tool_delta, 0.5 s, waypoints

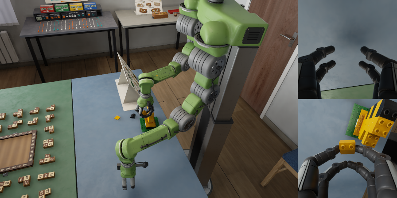R -3 896 905, -1 100 -1, 89 2 46, 25, tips 19 -20 146, 18 21 146, -18 5 141, -18 -5 141. L -74 957 516, 0 100 1, 6 1 -100, 54, tips 19 35 146, 18 -35 146, -18 -35 147, -18 35 146. Base. Camera 1074, 2 65 76, 100 -2 0

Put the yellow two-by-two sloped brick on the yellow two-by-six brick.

R490548491498501536485t500525489i500464482m500482490r500518490 L500500499500500500501t500500500i500500500m500500500r500500500 B500500500
